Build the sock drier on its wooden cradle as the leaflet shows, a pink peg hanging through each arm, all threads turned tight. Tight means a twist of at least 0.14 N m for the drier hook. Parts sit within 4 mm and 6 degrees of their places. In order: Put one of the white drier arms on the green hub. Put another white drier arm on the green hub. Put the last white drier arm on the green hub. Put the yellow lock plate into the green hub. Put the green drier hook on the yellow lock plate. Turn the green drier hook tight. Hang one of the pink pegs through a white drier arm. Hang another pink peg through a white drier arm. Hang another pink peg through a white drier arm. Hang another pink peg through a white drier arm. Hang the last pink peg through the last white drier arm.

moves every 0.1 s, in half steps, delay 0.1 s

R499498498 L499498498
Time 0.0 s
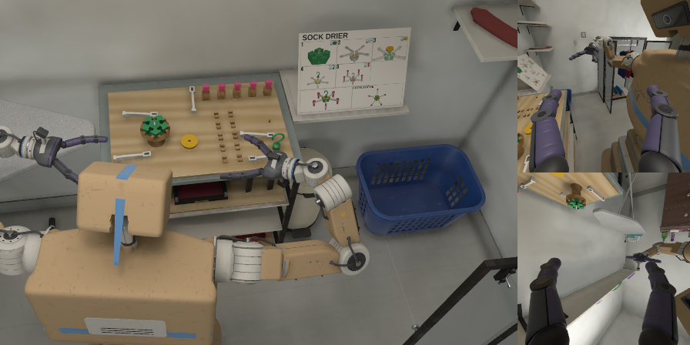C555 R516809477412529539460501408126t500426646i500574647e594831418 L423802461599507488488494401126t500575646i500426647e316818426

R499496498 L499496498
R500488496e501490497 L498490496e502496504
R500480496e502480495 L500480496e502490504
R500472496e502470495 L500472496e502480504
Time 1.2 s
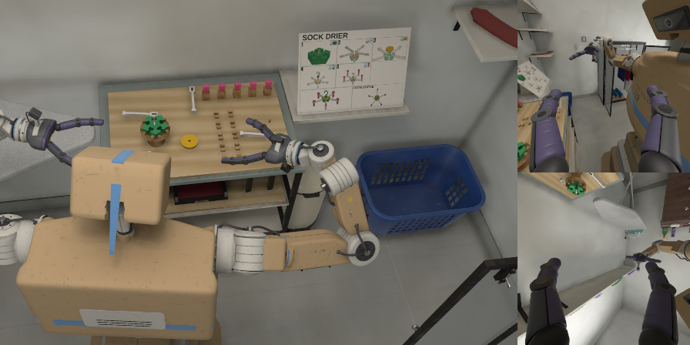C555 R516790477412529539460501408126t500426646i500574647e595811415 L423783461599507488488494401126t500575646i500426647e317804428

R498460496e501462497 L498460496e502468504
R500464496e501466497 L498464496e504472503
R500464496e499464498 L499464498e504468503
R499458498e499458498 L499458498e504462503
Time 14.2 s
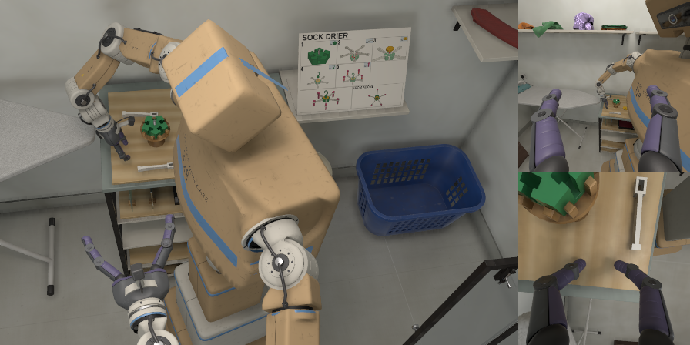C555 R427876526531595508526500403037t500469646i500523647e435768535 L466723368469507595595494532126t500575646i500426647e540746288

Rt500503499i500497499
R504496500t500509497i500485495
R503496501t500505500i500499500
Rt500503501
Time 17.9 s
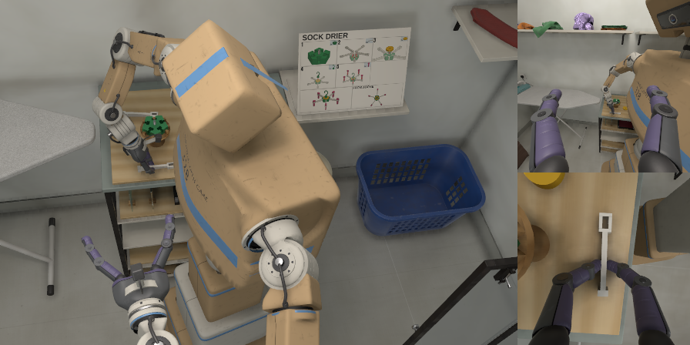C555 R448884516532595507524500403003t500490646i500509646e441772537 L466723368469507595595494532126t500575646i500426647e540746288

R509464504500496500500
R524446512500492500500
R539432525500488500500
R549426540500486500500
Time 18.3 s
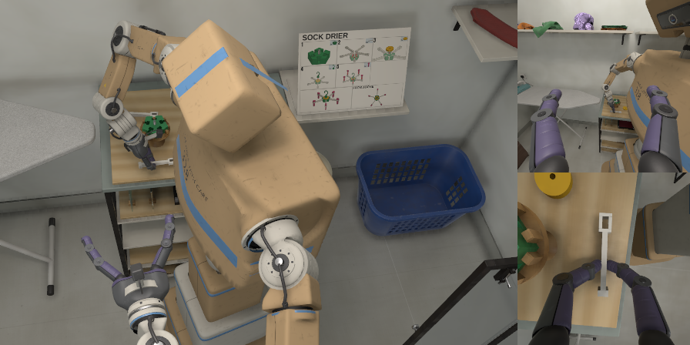C555 R452876518531595509528500404002t500491646i500509646e442764543 L466723368469507595595494532126t500575646i500426647e540746288

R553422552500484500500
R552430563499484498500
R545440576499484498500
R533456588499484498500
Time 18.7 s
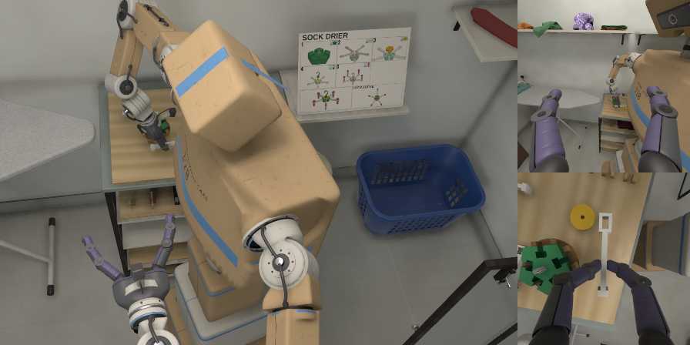C555 R462861530530595513539500408002t500491646i500509646e446746552 L466723368469507595595494532126t500575646i500426647e540746288

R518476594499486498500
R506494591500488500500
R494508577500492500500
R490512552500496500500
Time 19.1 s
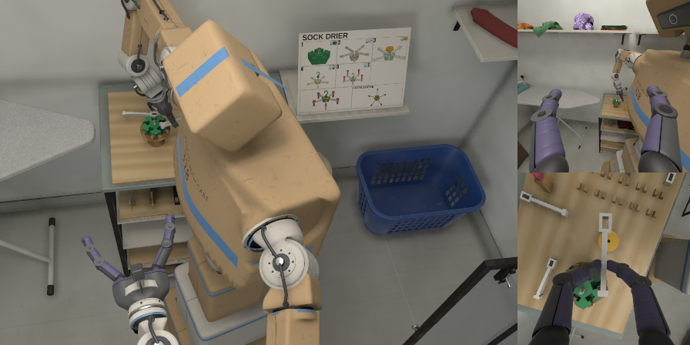C555 R465857547529595515547500412002t500491646i500509646e448738553 L466723368469507595595494532126t500575646i500426647e540746288

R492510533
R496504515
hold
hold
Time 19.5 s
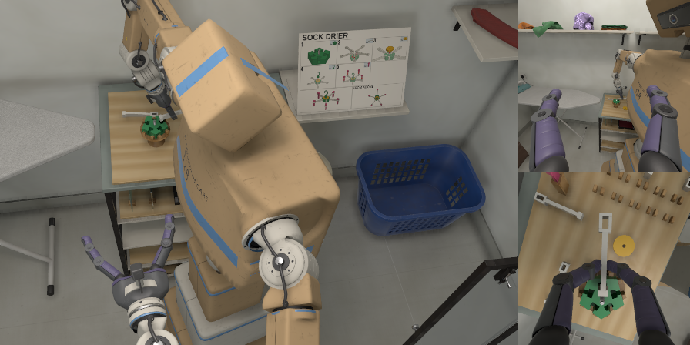C555 R462859555529594515549499413002t500491646i500509646e448738553 L466723369469507595595494532126t500575646i500426647e540746288

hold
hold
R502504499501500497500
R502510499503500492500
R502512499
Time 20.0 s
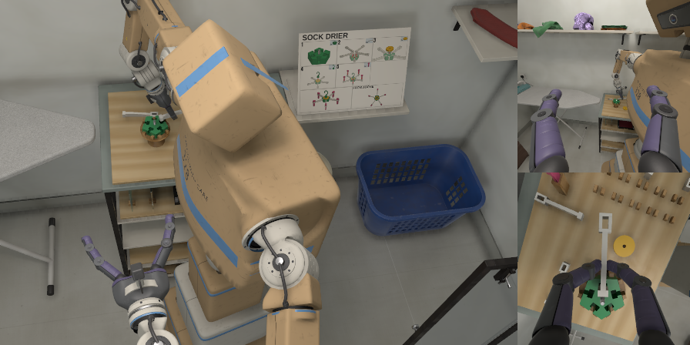C555 R462860555529594516549499413002t500491646i500509646e448739553 L466723368469507595595494532126t500575646i500426647e540746288

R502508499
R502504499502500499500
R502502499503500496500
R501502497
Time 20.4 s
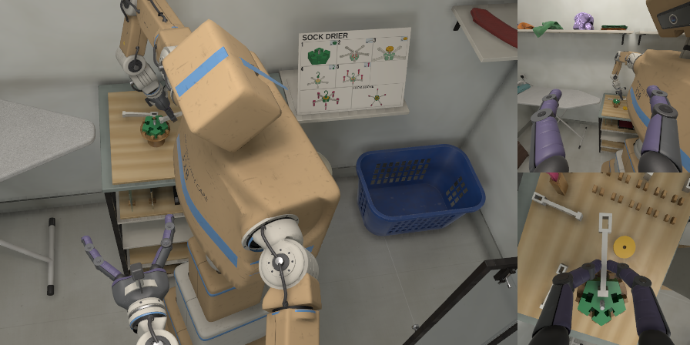C555 R462862555533593517548499413002t500491646i500509646e448743553 L466723369469507595595494532126t500575646i500426647e540746288

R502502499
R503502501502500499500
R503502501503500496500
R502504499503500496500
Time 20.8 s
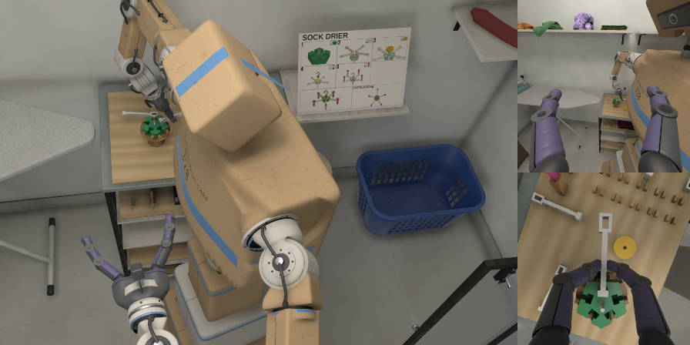C555 R462863555534592518548499412002t500491646i500509646e447745552 L466723368469507595595494532126t500575646i500426647e540746288

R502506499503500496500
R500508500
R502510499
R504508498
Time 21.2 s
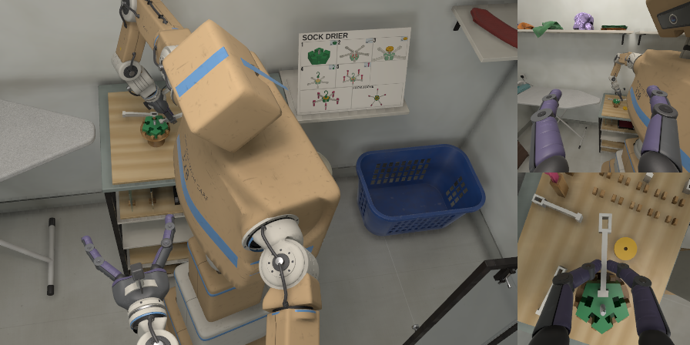C555 R462865555537591519548499412002t500491646i500509646e447748551 L466723368469507595595494532126t500575646i500426647e540746288

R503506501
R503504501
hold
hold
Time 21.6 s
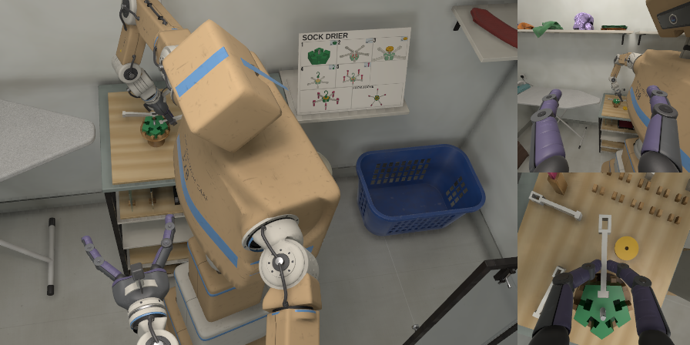C555 R462867555537591519548499412002t500491646i500509646e447750551 L466723368469507595595494532126t500575646i500426647e540746288

hold
Rt500508497i500488495
Rt500501500i500499500
Rt500498500i500502500
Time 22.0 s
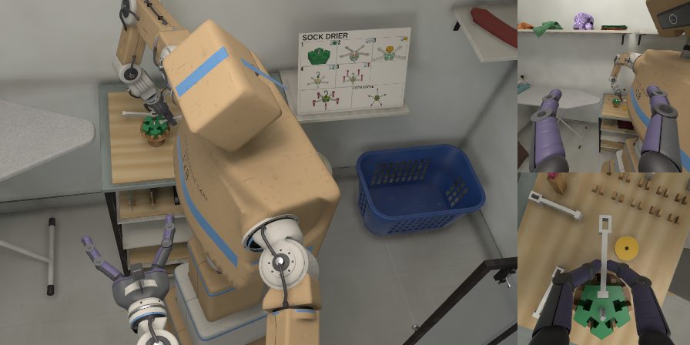C555 R462867555536591519548499412003t500490646i500510646e447750551 L466723368469507595595494532126t500575646i500426647e540746288

Rt500496500i500504500
Rt500491499i500508499
Rt500491500i500508500
R502498499t500495500
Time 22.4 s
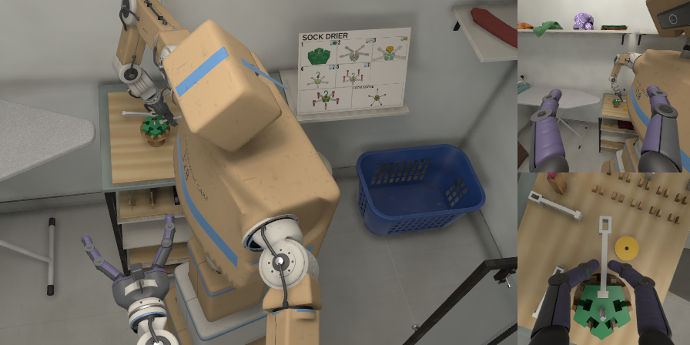C555 R462867555537591519548499412019t500481646i500517646e447750551 L466723369469507595595494532126t500575646i500426647e540746288

hold
R502490499500498500500i500501500
R503478501500496500500
R504470503500490500500
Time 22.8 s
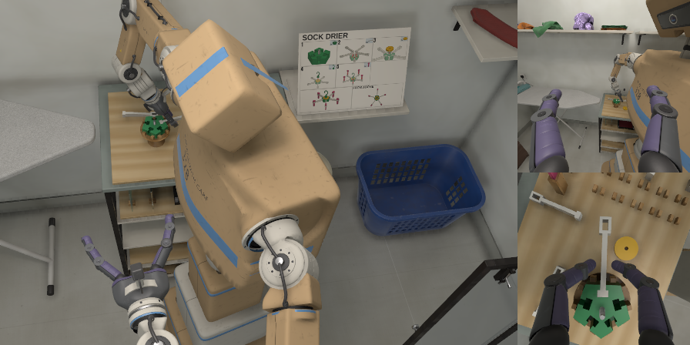C555 R462866554536591520549499413023t500480646i500519647e447749551 L466723369469507595595494532126t500575646i500426647e540746288

R506468508500480500500
R509470513500472500500
R511474521500466500500
R513480525500464500500
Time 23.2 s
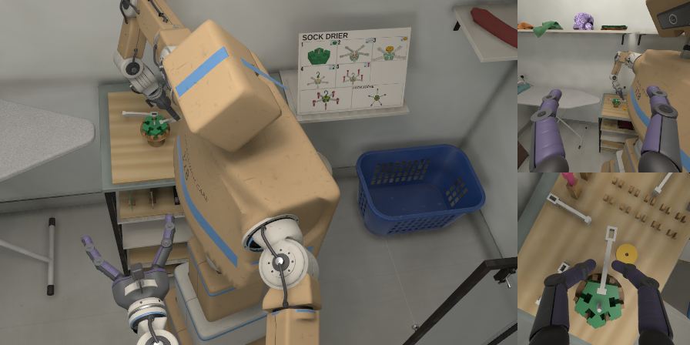C555 R463860557533591525562499422023t500480646i500520646e447744552 L466723368469507595595494532126t500575646i500426647e540746288

R513486527500464500500
R515492530501464502500
R516498532501464502500
R518502536500464500500
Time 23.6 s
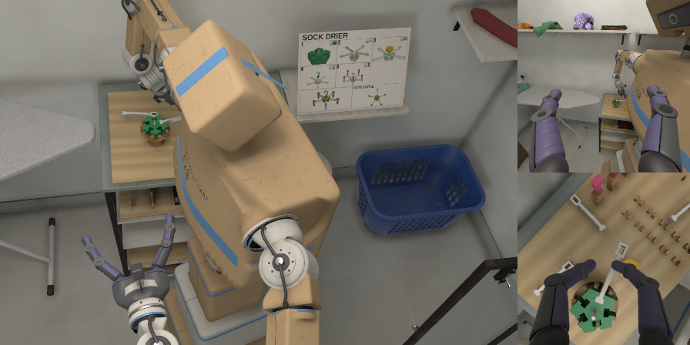C555 R465858563525591533581500441023t500480646i500520646e448740553 L466723368469507595595494532126t500575646i500426647e540746288

R519508538500464500500
R520514539501462502500
R520518539501464502500
R522524540501464502500
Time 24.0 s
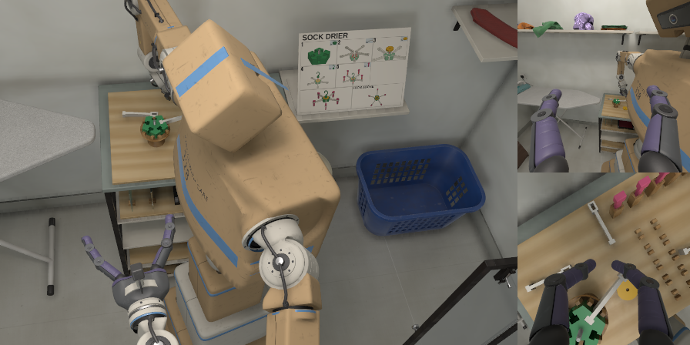C555 R469860571515591539593499464023t500480646i500520646e449741554 L466723368469507595595494532126t500575646i500426647e540746288

R522528545501464502500
R523534546501462502500
R526538547501464502500
R526542547501464502500
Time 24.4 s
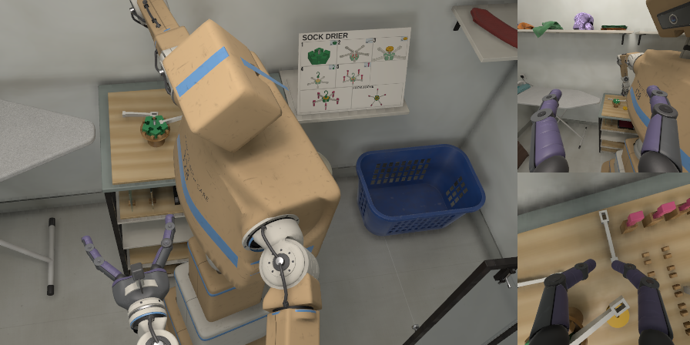C555 R473869582503591542600500493023t500480646i500520646e453750554 L466723368469507595595494532126t500575646i500426647e540746288

R525540546501468502500e523560493
R521532537500476500500e518552491
R513524527498484501500
R511512517501490502500
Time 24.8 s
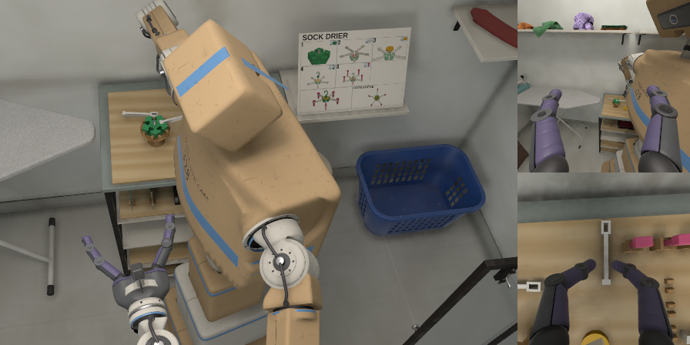C555 R476876590496591542599500510023t500480646i500520646e456759553 L466723369469507595595494532126t500575646i500426647e540746288

hold
hold
hold
R504510498
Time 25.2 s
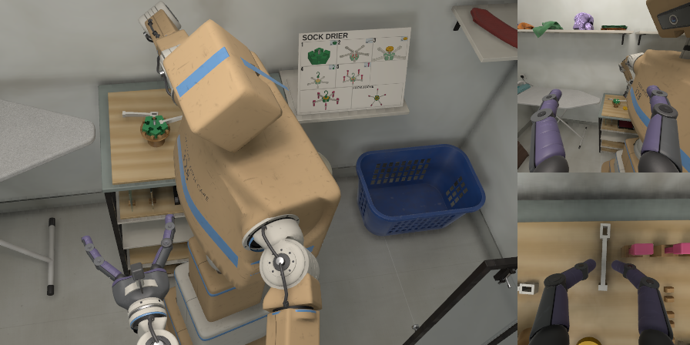C555 R477877591494591542599500514023t500480646i500520646e458762552 L466723369469507595595494532126t500575646i500426647e540746288

R505520497
R504524498
R504522498
R503518501
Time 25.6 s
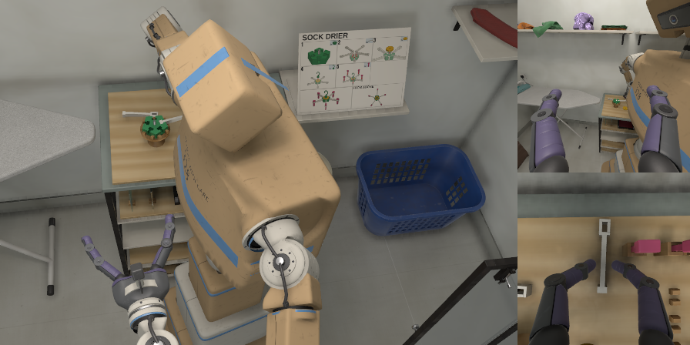C555 R477881591494591542599500513023t500480646i500520646e459766551 L466723369469507595595494532126t500575646i500426647e540746288

R502514499
R502506499
R502502499
hold
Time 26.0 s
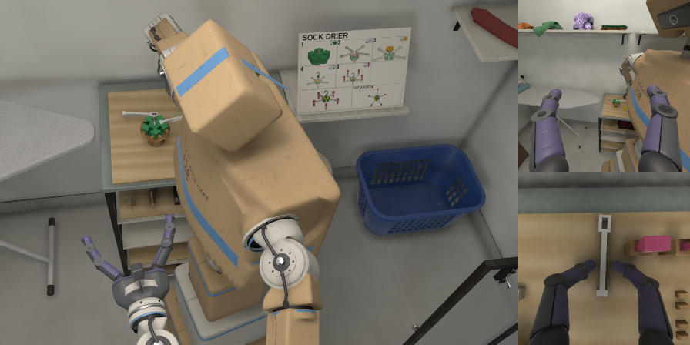C555 R478884591494591542599500513023t500480646i500520646e461769550 L466723369469507595595494532126t500575646i500426647e540746288

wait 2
Rt500504500i500495500
hold
Rt500504500i500495500
Rt500504500i500495500
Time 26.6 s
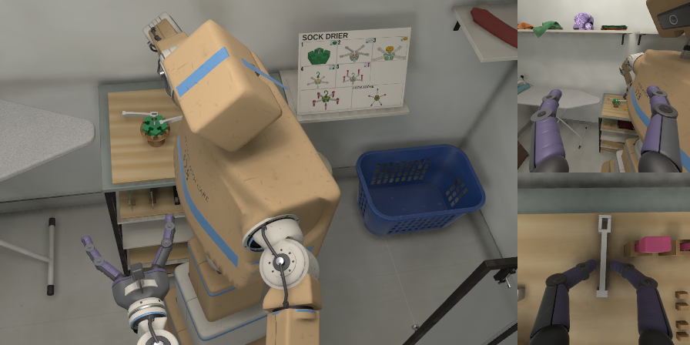C555 R477884591494591542599500513016t500484646i500516647e461769550 L466723368469507595595494532126t500575646i500426647e540746288

Rt500504500i500495500
Rt500504500i500495500
Rt500504500i500495500
Rt500505500i500495500
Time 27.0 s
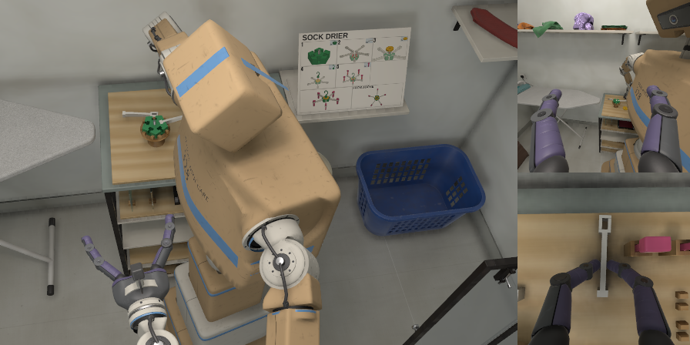C555 R477884591494591542599500513007t500488646i500511647e461769550 L466723368469507595595494532126t500575646i500426647e540746288

Rt500505498i500492496
Rt500510494i500483491
Rt500515491i500476486
Rt500515492i500478488
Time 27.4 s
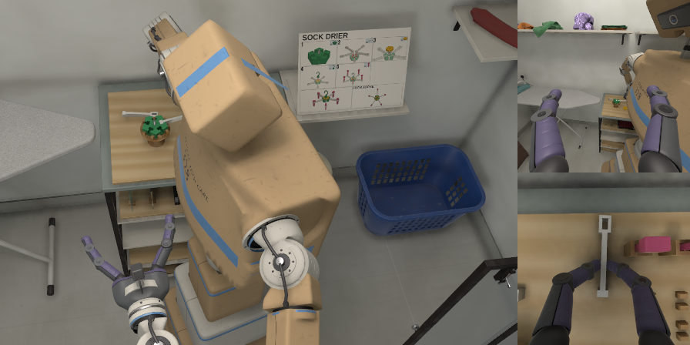C555 R477884591494591542599500513003t500489646i500509646e461769550 L466723368469507595595494532126t500575646i500426647e540746288

R502490499t500515493
R499476498500498500500
R489462492500490500500
R475456486500480500500
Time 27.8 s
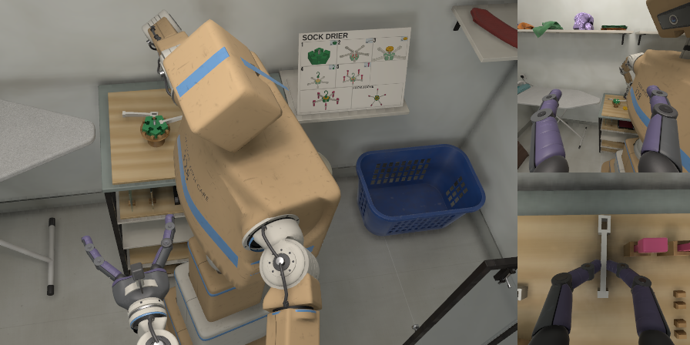C555 R477882591494590542599500514002t500490645i500509646e460767551 L466723369469507595595494532126t500575646i500426647e540746288

R462452479500472500500
R453448472498466501500
R445446467498464501500
R446448464500464500500
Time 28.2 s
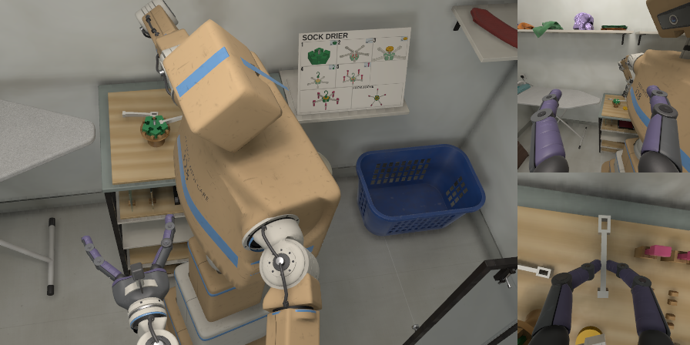C555 R468871586485591540594500535002t500490645i500509646e454754554 L466723369469507595595494532126t500575646i500426647e540746288

R446452464500462500500
R449456465498462501500
R451460464498462501500
R453464463498464501500
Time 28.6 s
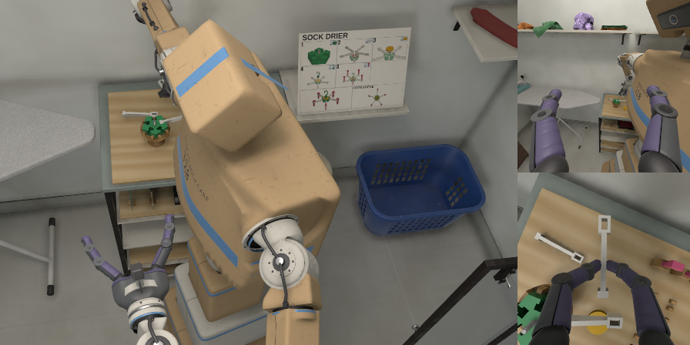C555 R458863579477591535583499556002t500490645i500509646e452746554 L466723368469507595595494532126t500575646i500426647e540746288

R454470463498464501500
R459474463498464501500
R461478462499462503500
R462484461499462503500
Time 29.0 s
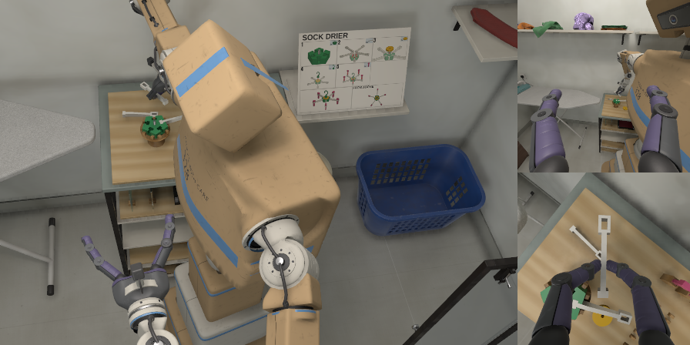C555 R448857571469591528566500575002t500490645i500509646e451740555 L466723369469507595595494532126t500575646i500426647e540746288

R465490462498464501500
R471494461498464501500
R472500458500464500500
R476508456500464500500
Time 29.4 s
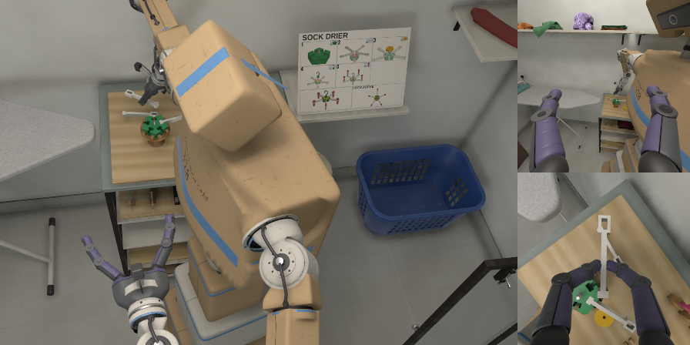C555 R439855561461591517540500592002t500490645i500509646e451738555 L466723369469507595595494532126t500575646i500426647e540746288

R480512456498466501500
R484516454498470501500
R489516461498476501500
R494514470500484500500
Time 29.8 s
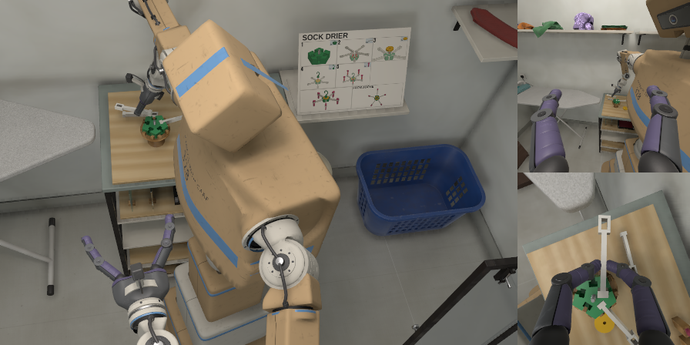C555 R435857553459591508520501598002t500490645i500509646e451740554 L466723369469507595595494532126t500575646i500426647e540746288

R496508479500490500500
hold
R504498498
hold
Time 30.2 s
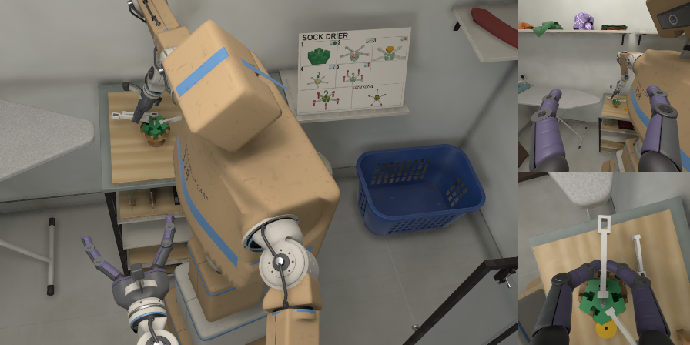C555 R433860548458591504511501599002t500490645i500509646e451742554 L466723368469507595595494532126t500575646i500426647e540746288

hold
hold
R501502502499502507500
R502506504501504511500
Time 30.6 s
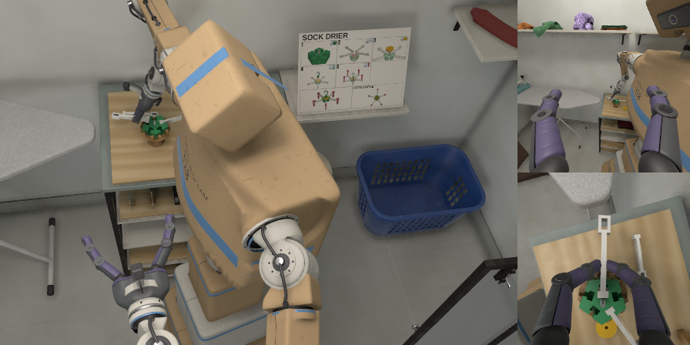C555 R433860549457590504512501599002t500490645i500509646e451743554 L466723368469507595595494532126t500575646i500426647e540746288

R504508503500504509500
R503506501
R504504500502500504500
R504502500502500504500
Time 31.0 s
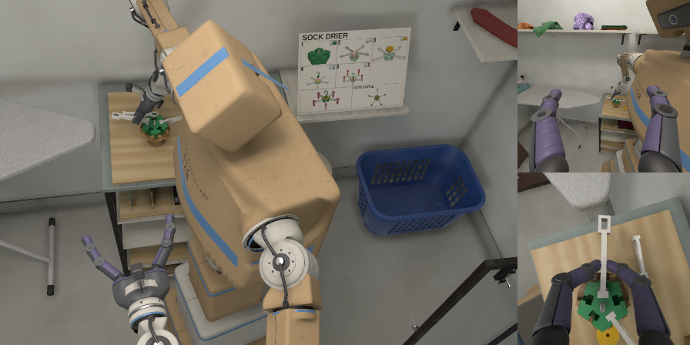C555 R433862549453588505514501599002t500490645i500509646e452747554 L466723369469507595595494532126t500575646i500426647e540746288

R504502500
R503502501501500502500
R500502500500500504500
R499502498500500504500
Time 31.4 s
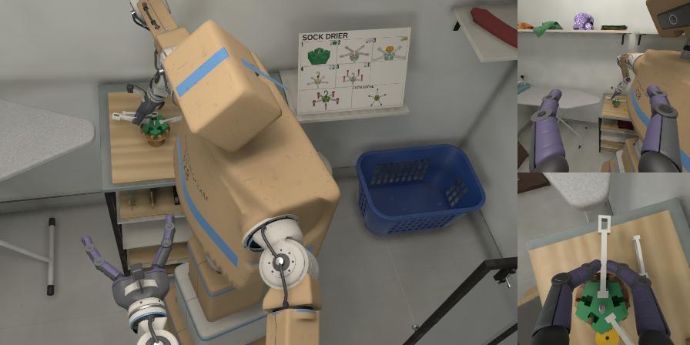C555 R433863549451587506514501599002t500490645i500509646e452750554 L466723368469507595595494532126t500575646i500426647e540746288

R502504499500500504500
R504506498500500504500
R504508498
R502508499501500502500
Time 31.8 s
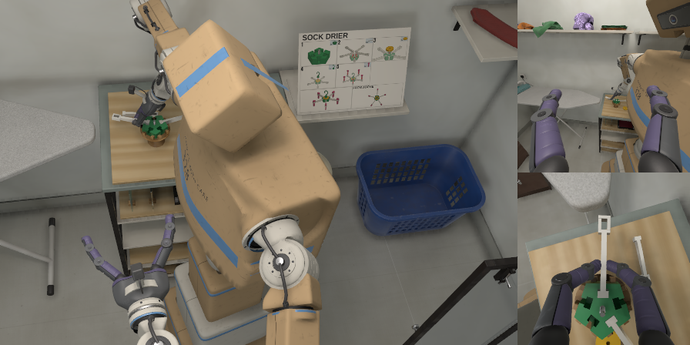C555 R433865549449586505513502599002t500490645i500509646e453753553 L466723368469507595595494532126t500575646i500426647e540746288

R503508501
R503506501
R502504499
R502502499
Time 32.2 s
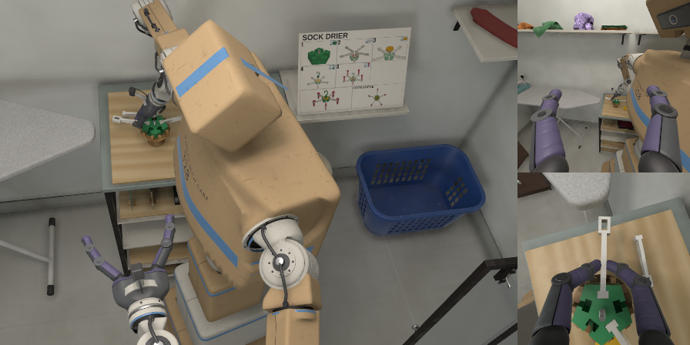C555 R433866549449586506513501599002t500490645i500509646e453754553 L466723368469507595595494532126t500575646i500426647e540746288

hold
hold
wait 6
Rt500514494i500479489
Rt500507497i500489495
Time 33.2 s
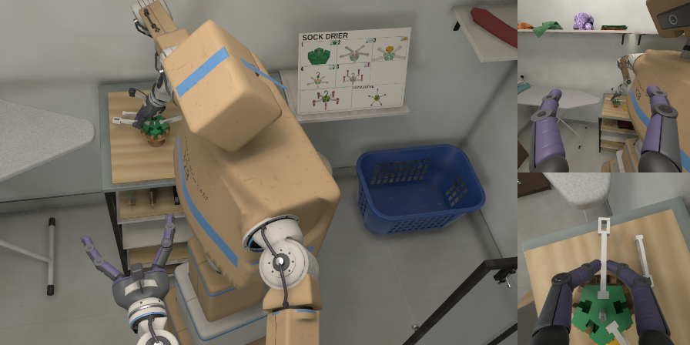C555 R433867549449586506513501599002t500490645i500509646e453755553 L466723368469507595595494532126t500575646i500426647e540746288

Rt500499500i500501500
Rt500498500i500502500
Rt500496500i500504500
Rt500492500i500509500
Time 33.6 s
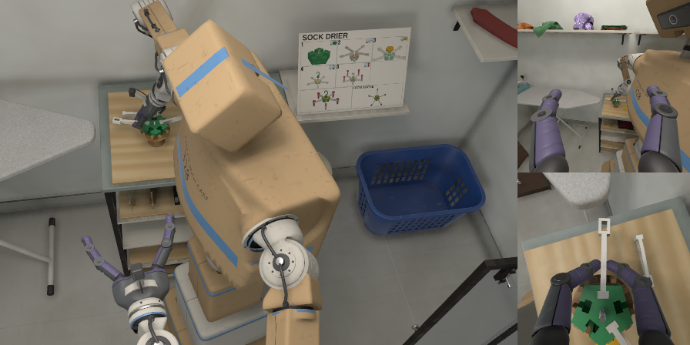C555 R433867549449586506513501599006t500488645i500511646e453755553 L466723368469507595595494532126t500575646i500426647e540746288

Rt500492500
Rt500496500
hold
R503486501
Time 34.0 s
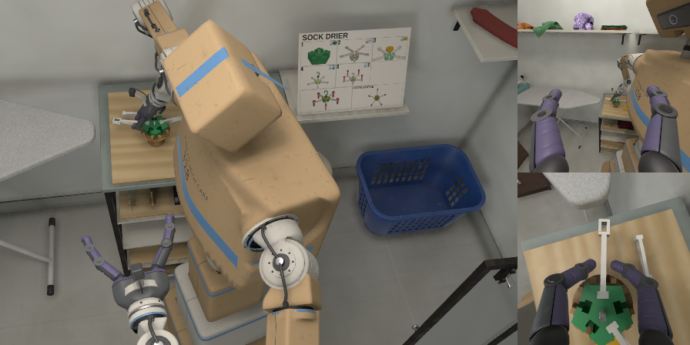C555 R433867549449586506513501599022t500480645i500519646e453755553 L466723368469507595595494532126t500575646i500426647e540746288

R500466504501498497500
R491458522500490491500
R480458550499482485500
R479486573499478480500
